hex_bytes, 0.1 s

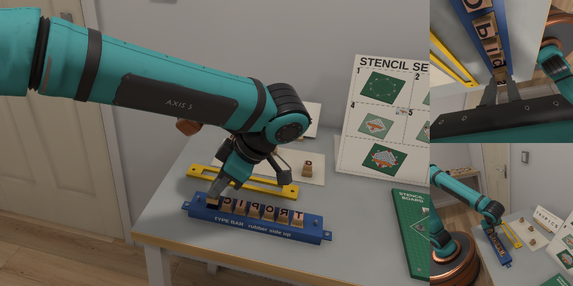R 9 470 552, -48 87 15, -28 1 -96, 21. Camera 542, 1 54 84, 100 -2 0

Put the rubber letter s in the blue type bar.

8038028047FE80A804FE6
